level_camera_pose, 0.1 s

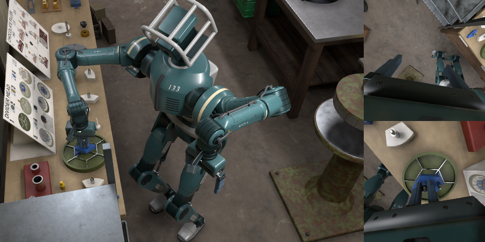R -350 1315 1078, 1 100 0, -100 1 3, 15. L 110 1011 714, 0 100 0, -70 0 72, 110. Base. Camera 1426, 3 73 68, 100 -4 0
R413829520501600500400501503015 L527753428500600500430500572110 B500500500

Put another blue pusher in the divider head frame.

R412831520501600500400501503000 L528753428
